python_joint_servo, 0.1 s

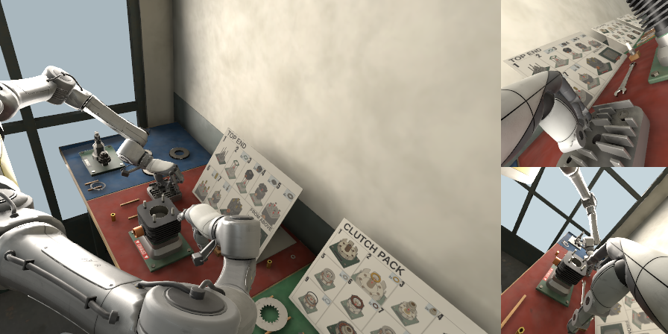R joints 81 89 -111 120 -13 37 72, 450 -213 1096, 0 34 -94, 0 94 34, 74, tips 9 -10 133, 16 112 134, 7 47 81, -11 43 71. L joints 53 63 -86 86 -139 -19 -148, 616 206 878, 35 -40 -85, -55 65 -53, 0, tips 22 -48 87, 18 -53 135, 6 -47 81, -11 -43 72. Torso joints 820. Base. Camera 155 -748 1757, 53 62 -58, 80 -59 11
right.servo_j([1.417, 1.558, -1.932, 2.090, -0.228, 0.639, 1.251])
right.gripper.move(0.074)
right.move_thumb(0.009, -0.010, 0.133)
right.move_index(0.016, 0.112, 0.134)
right.move_middle(0.007, 0.047, 0.081)
right.move_ring(-0.011, 0.043, 0.071)
left.servo_j([0.917, 1.107, -1.509, 1.507, -2.425, -0.324, -2.582])
left.gripper.move(0.000)
left.move_thumb(0.022, -0.048, 0.087)
left.move_index(0.018, -0.053, 0.135)
left.move_middle(0.006, -0.047, 0.081)
left.move_ring(-0.011, -0.043, 0.072)
torso.move(0.820)
base.move(0.000, 0.000, 0.000)

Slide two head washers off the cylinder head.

right.gripper.move(0.073)
right.move_thumb(0.009, -0.011, 0.133)
right.move_middle(0.006, 0.047, 0.081)
left.servo_j([0.937, 1.092, -1.527, 1.476, -2.436, -0.336, -2.555])
left.move_middle(0.006, -0.047, 0.080)
